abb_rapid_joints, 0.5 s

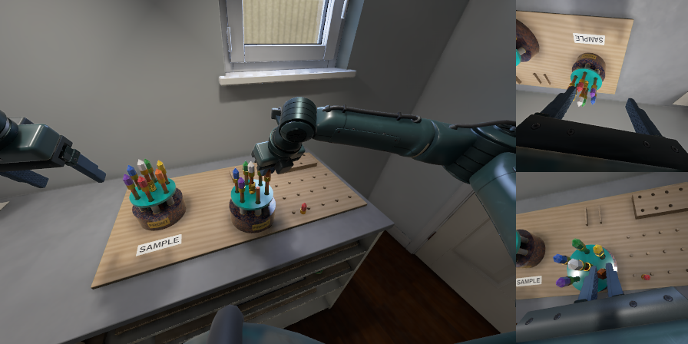R joints 95 38 -86 111 69 -79 -122, 515 -94 203, 50 14 -85, 28 -96 0, 15. L joints 83 69 -51 123 -97 103 50, 428 306 285, 45 2 -89, -3 100 0, 90. Torso joints 402. Base. Head -8 36. Camera 116 -12 495, 80 -11 -59, -14 -99 0
T_ROB_R: MoveAbsJ [94.8,38.0,-85.5,110.9,69.5,-78.6,-121.5], vmax, fine, tool0;
T_ROB_R: g_MoveTo 15.3;
T_ROB_L: MoveAbsJ [82.6,68.5,-50.5,122.6,-96.7,103.3,50.4], vmax, fine, tool0;
T_ROB_L: g_MoveTo 90.2;
Set_torso [401.6];
Set_base [0.0,0.0,0.0];
Set_head [-7.9,36.3];

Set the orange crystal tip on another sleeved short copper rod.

T_ROB_R: MoveAbsJ [93.0,38.1,-86.6,111.1,67.3,-77.3,-120.8], vmax, fine, tool0;
T_ROB_R: g_MoveTo 9.5;
T_ROB_L: MoveAbsJ [82.6,68.4,-50.6,122.4,-96.8,103.3,50.4], vmax, fine, tool0;
Set_base [0.1,0.1,0.0];
Set_head [-8.0,36.3];
